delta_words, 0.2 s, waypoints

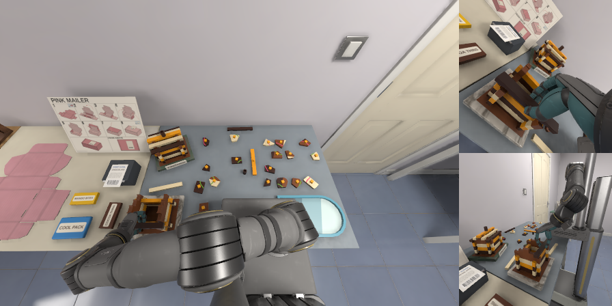R -315 594 69, 0 100 0, -1 0 100, 16, tips 13 25 104, 17 54 105, 3 54 105. Base. Head 0 58. Camera 744, 0 85 53, 100 0 0

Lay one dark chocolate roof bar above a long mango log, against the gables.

R left 1 down 5 away 3 tipaway 0 close 14t501509498i500494498m500498499 B500500500 E499498
